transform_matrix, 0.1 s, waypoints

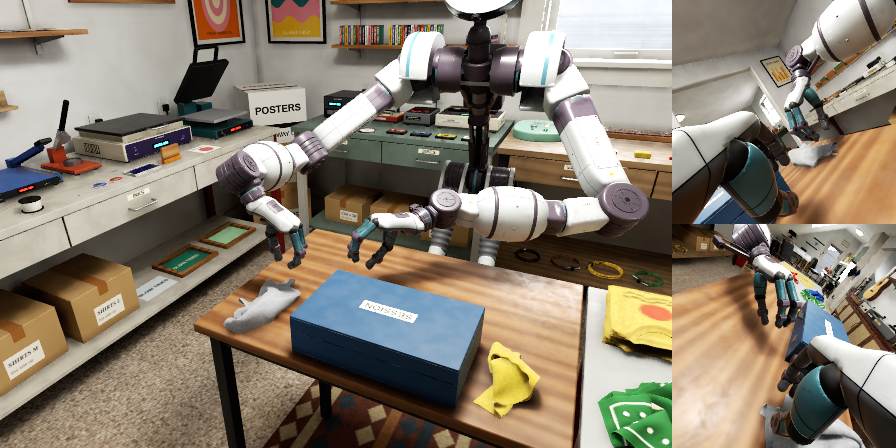R 790 -307 882, 0 1 -100, 9 100 1, 32, tips 21 32 153, 30 84 154, 6 85 154. L 712 -123 884, 51 -38 -77, -61 48 -64, 40, tips 21 -28 153, 30 -88 155, 6 -88 154. Base. Camera 1655 294 1456, -80 -42 -42, -45 89 -2
right matrix: -0.996 0.092 0.003 0.790 0.092 0.996 0.011 -0.307 -0.002 0.011 -1.000 0.882; gripper: 0.032; thumb: 0.021 0.032 0.153; index: 0.030 0.084 0.154; middle: 0.006 0.085 0.154
left matrix: -0.611 -0.608 0.506 0.712 -0.792 0.476 -0.384 -0.123 -0.007 -0.635 -0.772 0.884; gripper: 0.040; thumb: 0.021 -0.028 0.153; index: 0.030 -0.088 0.155; middle: 0.006 -0.088 0.154
base: 0.000 0.000 0.000

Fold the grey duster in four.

right matrix: -0.999 -0.048 0.002 0.794 -0.048 0.999 0.003 -0.304 -0.003 0.003 -1.000 0.852; thumb: 0.022 0.032 0.153; index: 0.030 0.084 0.155
left matrix: -0.612 -0.608 0.506 0.712 -0.791 0.476 -0.385 -0.123 -0.007 -0.636 -0.772 0.885; middle: 0.006 -0.089 0.154
